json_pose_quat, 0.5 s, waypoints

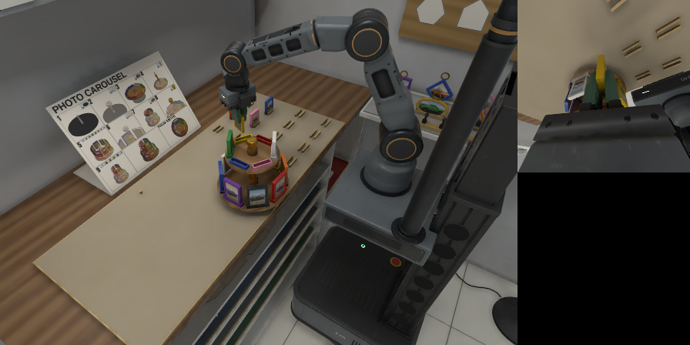R 506 168 168, 1 0 -100, -38 -93 0, 9. Base. Camera -45 863 770, 41 -60 -69, -83 -56 -1
{"arm": {"position": [0.506, 0.168, 0.168], "rotation": [0.001, -0.981, 0.193, -0.003], "gripper": 0.009}, "base": [0.000, 0.000, 0.000]}

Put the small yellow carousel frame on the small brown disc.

{"arm": {"position": [0.459, 0.219, 0.220], "rotation": [0.000, -0.968, -0.250, -0.001], "gripper": 0.000}}
